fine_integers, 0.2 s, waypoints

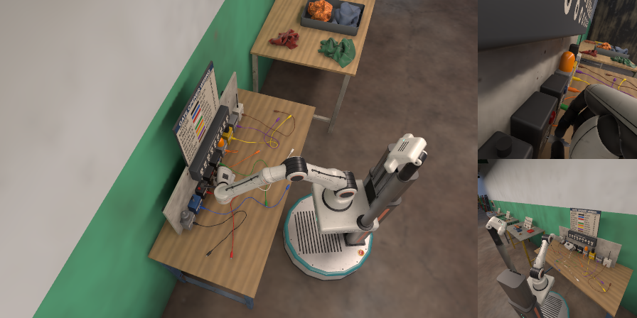R 748 -180 44, 34 -27 -90, -37 -92 14, 0, tips 23 53 154, 26 80 157, 9 64 89, -14 61 80, -31 60 72. Base. Camera 560 721 1819, 2 -50 -87, -100 5 -5
74846,-17989,4351,28257,-5017,5804,0,2254,5252,15376,2574,8027,15664,900,6425,8948,-1414,6117,7958,-3096,5981,7233,0,0,0

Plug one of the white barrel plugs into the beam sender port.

75692,-18246,4467,28263,-4938,5868,0,2680,6757,14639,2880,6411,14747,900,6369,8908,-1432,6142,7907,-3056,5935,7204,8,-3,5
